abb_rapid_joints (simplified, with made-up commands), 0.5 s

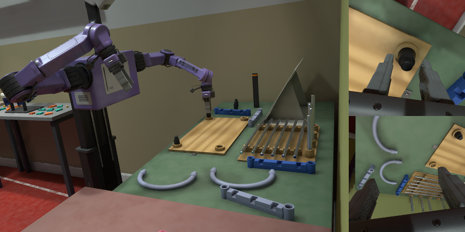R joints 107 82 104 125 -39 -110 48, 426 -277 369, 32 22 -92, -56 83 1, 94. L joints 98 91 61 110 -73 -84 62, 394 453 57, -1 -1 -100, -31 95 0, 42. Torso joints 829. Base. Camera 1162 -1149 543, -52 81 -27, 86 50 -12
T_ROB_R: MoveAbsJ [106.7,82.1,103.8,125.0,-38.5,-110.3,47.8], v10, fine, tool0;
T_ROB_R: g_MoveTo 94.0;
T_ROB_L: MoveAbsJ [97.5,91.3,61.3,110.3,-73.1,-83.7,62.2], v10, fine, tool0;
T_ROB_L: g_MoveTo 42.3;
Set_torso [828.7];
Set_base [0.0,0.0,0.0];

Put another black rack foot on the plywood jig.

T_ROB_L: MoveAbsJ [100.0,93.1,63.5,112.0,-69.7,-89.9,64.2], v60, fine, tool0;
